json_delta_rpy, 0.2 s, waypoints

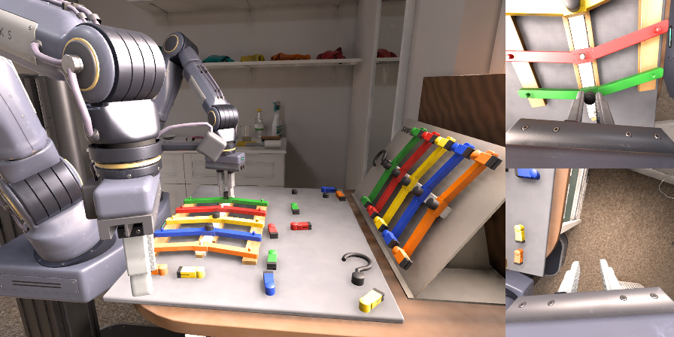R 381 -428 984, 0 0 -100, 34 -94 0, 34. L 358 129 876, 0 0 -100, -97 26 0, 18. Base. Camera 544 -708 1190, -12 95 -27, 99 12 -2

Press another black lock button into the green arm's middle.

{"left": {"position": {"x": -1.1, "y": 0.6, "z": -1.5}, "rotation": {"roll": -0.2, "pitch": 0.0, "yaw": 0.0}, "grip": 0.00}, "base": {"forward": -0.2, "left": 0.0, "turn_left": 0.0}}
